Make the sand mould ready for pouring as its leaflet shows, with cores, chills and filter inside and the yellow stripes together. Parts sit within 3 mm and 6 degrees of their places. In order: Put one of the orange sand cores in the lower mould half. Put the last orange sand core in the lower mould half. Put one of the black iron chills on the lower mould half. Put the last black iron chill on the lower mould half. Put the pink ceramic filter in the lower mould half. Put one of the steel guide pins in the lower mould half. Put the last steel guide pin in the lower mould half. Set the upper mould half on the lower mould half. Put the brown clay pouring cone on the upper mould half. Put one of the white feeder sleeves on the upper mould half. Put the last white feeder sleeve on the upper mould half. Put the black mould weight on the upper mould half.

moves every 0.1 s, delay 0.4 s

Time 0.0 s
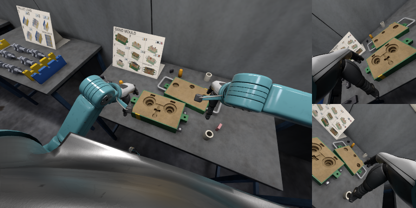C557 R553601315500600500530500596096t515488623i521606624m504606625e614559264 L474616326500600500470500404096t515512623i521394624m504394625e420607264

hold
L500501500
R500499500e500502501 L500504500e501504499
Re500504502 L500508500e501508499
Re500506503 L500511500e502512500
Re500507504 L500513500e502515500
R500499500e500508505 L500516500e501518500
Re500509506 L500519500e501520500
Re500510507 L500520500e501522500
Re500511507 L500521500e502522500
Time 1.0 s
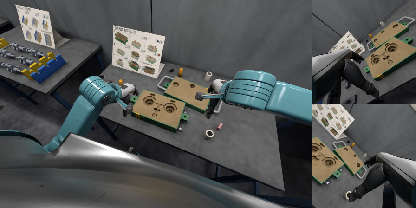C557 R553597315500600500530500596096t515488623i521606624m504606625e614558265 L474616326500600500470500404096t515512623i521394624m504394625e421608263

Re500511507 L500521500e501522500
Re499511507 L500521500e501522500
R500500500e499510507 L500519500e501521500
Re499509506 L500517500e502518500
Re499507505 L500515500e501516500
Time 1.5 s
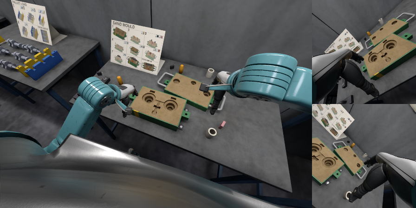C557 R553587314500600500530500596096t515488623i521606624m504606625e614553267 L473616324500600500470500404096t515512623i521394624m504394625e421609261

R500501500e499506504 L500513500e501513500
Re499505503 L500509500e501510500
L500505500e502506499
hold
hold
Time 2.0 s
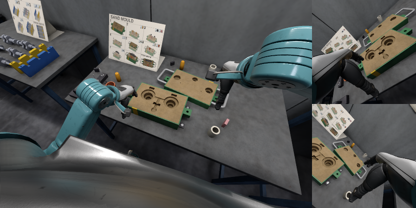C557 R553577312500600500530500596096t515488623i521606624m504606625e613548268 L473616323500600500470500404096t515512623i521394624m504394625e421609260

hold
hold
Ri501500500m501500500
Ri502500500
Ri502500500m502500500
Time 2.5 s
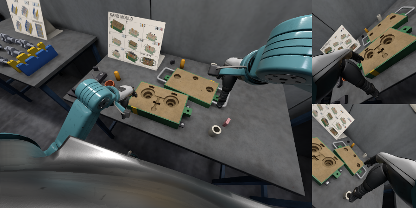C557 R552576312500600500530500596096t515488623i522605624m505606625e613547268 L473616322500600500470500404096t515512623i521394624m504394625e421608259

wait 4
Rt500501500i500495501m500498500 L505500504500502500500
Rt500507501i500490501m500493500 L512500508500505500500
Rt500512501i501486501m500488500 L520500513500509500500
Rt500515501i501488500m500488500 L525500516500512500500
Rt500513500i500489500m500488500 L525500516500512500500
Rt500512500i500489500m500488500 L522500514500510500500
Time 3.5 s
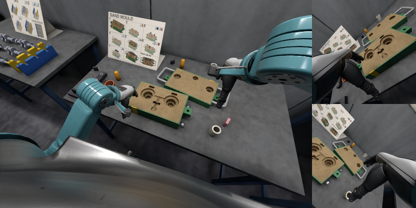C557 R552576312500600500530500595096t515490624i523600625m506604625e613547268 L475616324500600500467500405096t515512623i521394624m504394625e422608261

Rt500513500i500489500m500488500 L516500510500507499500
Rt500506500i500496500m500489500 L510500506500505499500
Rt500504500i500496500m500495500 L505500503
Rt500503500i500498500m500497500
Rt500506499i500495499m500497499
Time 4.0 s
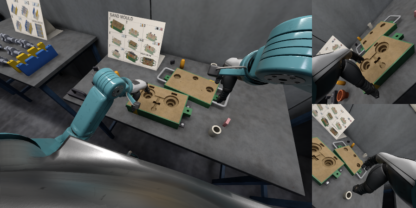C557 R552576312500600500530500595056t515511624i524580626m506584625e613547268 L486616331499600500451499413096t515512623i521394624m504394625e428607272

Rt500501500i500499500m500499500
Rt499500500
Rt500499500 B502501503
Ri500501500 B509503513
B519507528
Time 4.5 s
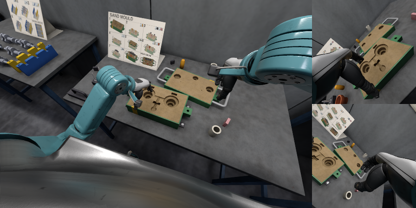C557 R552576312500600500530500596043t515518624i524575625m506576625e613547268 L487616332500600500449500414096t515512623i521394624m504394625e429607273

B529512542
B537516553
B543518562
B547520569
B548521572
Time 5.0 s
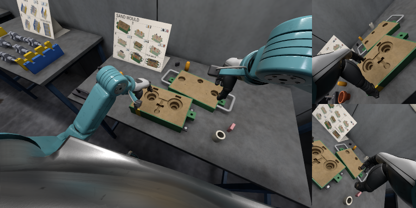C557 R552576312500600500530500596045t515517624i524577626m506577625e613547269 L487615332500600500449500414096t515512623i521394624m504394625e428607274

B548521572
B546520569
B543518563
B537516554
B529512543
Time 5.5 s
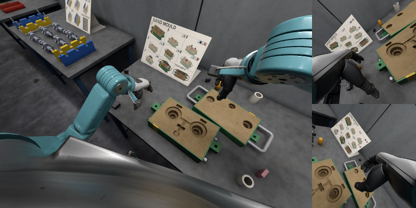C557 R552576312500600500530500596045t515517624i524577626m506577625e614547262 L487616332500600500449500414096t515512623i521394624m504394625e430607272

B519508529
B510504515
hold
hold
hold
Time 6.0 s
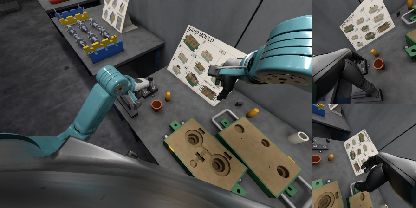C557 R552576312500600500530500595045t515517624i524577626m506577625e613547268 L487616332500600499449500414096t515512623i521394624m504394625e429607272

hold
hold
hold
hold
R507504501500499500500e507496493
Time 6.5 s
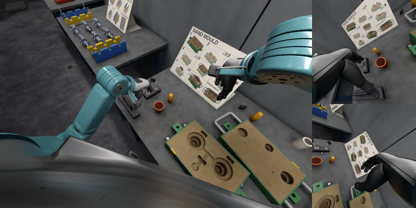C557 R552576312500600500530500596045t515517624i524577626m506577625e613547268 L487616332500600500449500414096t515512623i521394624m504394625e429607273

R516510503500497500500e517494483
R529517504500495500500e526499470
R539523505500494500500e528507461
R544527507500493500500e528514455
R546528508500492500500e524514454
R547528508501492500500e520510455
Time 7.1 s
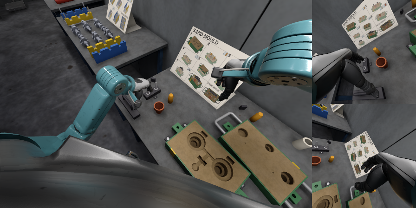C557 R557578313500600500527500596045t515517624i524577626m506577625e619545262 L487615332500600500449500414096t515512623i521394624m504394625e429607273

R547528507501492500500e516504459
R547529507500492500500
R547529507500492501500
R547529508501492501500
R547528508501492500500
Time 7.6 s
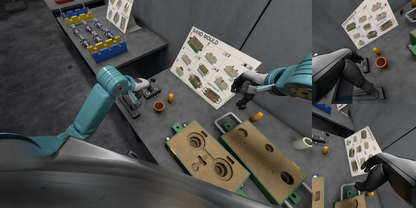C557 R580593316500600500514500599045t515517624i524577626m506577625e631551240 L487616332500600500449500414096t515512623i521394624m504394625e429607273

R547528507501493500500
R547528507500493500500
R547528508500492499500
R547528508501492499500
R545529507501492500500
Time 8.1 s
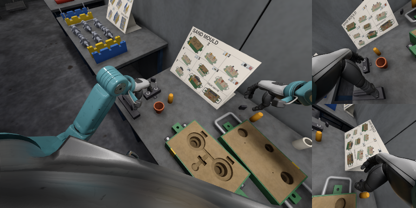C557 R604608321500600500499500600045t515517624i524577626m506577625e633552229 L487616332500600500449500414096t515512623i521394624m504394625e429607273

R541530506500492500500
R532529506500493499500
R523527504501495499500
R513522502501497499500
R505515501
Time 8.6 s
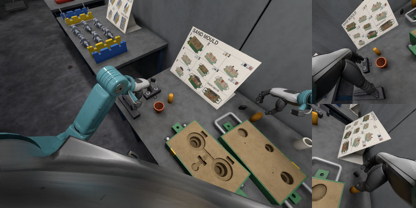C557 R626621324499600500487500599045t515517624i524577626m506577625e632555231 L487616332500600500449500414096t515512623i521394624m504394625e429607273

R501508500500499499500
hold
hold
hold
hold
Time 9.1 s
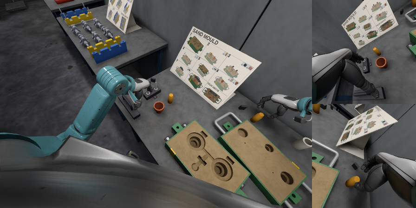C557 R636634326500600500479500598045t515517624i524577626m506577625e628563237 L487616332500600500449500414096t515512623i521394624m504394625e429607273

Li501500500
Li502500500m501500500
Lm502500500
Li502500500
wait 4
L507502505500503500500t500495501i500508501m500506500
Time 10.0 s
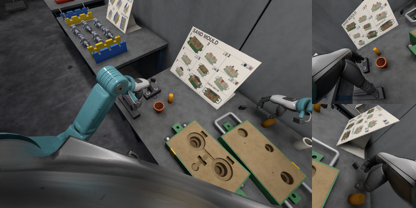C557 R636634326500600500478500598045t515517624i524577626m506577625e628563237 L487616332500600500449500414096t515512623i524395624m506394625e429607273

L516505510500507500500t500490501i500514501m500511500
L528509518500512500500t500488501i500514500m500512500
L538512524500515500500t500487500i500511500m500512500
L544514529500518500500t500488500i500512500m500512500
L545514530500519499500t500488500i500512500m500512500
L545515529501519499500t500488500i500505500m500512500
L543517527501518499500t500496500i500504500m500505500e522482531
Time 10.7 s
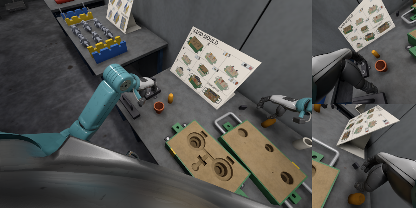C557 R636634326500600500478500598045t515517624i524577626m506577625e628563237 L494618336500600500441499419081t515503624i524408625m506404625e432606277

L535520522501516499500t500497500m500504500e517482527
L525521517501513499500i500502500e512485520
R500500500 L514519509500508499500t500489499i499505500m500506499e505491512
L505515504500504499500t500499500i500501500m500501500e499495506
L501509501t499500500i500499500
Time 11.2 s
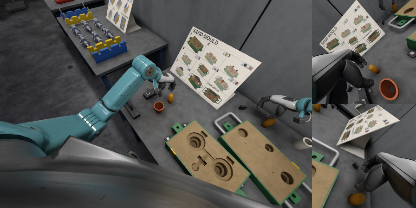C557 R636634326500600500478500598045t515517624i524577626m506577625e628563237 L516626351499600499418499442049t515486624i524421625m506421625e445599293

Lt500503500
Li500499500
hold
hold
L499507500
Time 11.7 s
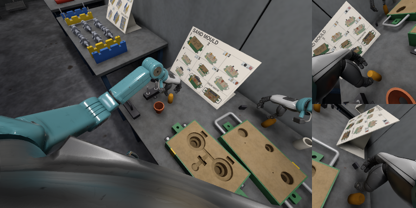C557 R636634326500600500478500598045t515517624i524577626m506577625e628563237 L523634356500600500411500454043t515482624i524424625m506424625e448595299

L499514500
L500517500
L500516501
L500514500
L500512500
